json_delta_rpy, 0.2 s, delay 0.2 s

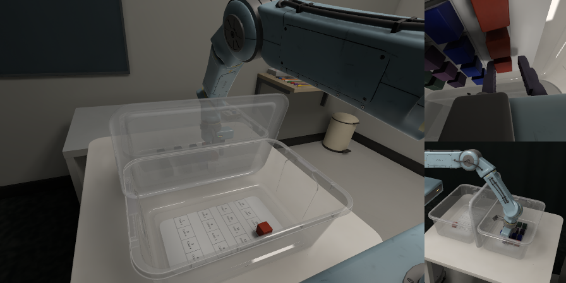R 684 31 30, -11 0 -99, -1 -100 0, 36. Base. Camera 100 298 441, 79 -37 -49, -39 -92 6

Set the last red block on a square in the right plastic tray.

{"arm": {"position": {"x": -0.5, "y": 1.5, "z": 26.6}}}
